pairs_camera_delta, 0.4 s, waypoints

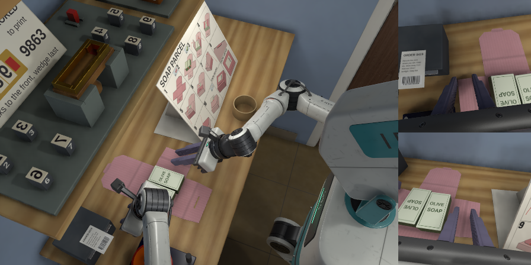R -67 78 1066, -70 20 68, 33 -76 56, 27. L -202 236 966, -40 32 86, 36 -81 46, 36. Base. Camera 980, -1 -55 -84

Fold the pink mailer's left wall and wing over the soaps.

R: position x=-3 y=+5 z=-6 rotation rx=+0.2 ry=+0.1 rz=+0.0 grip=-4 | L: position x=+3 y=-10 z=+1 rotation rx=+0.0 ry=+0.0 rz=+0.1 grip=-13
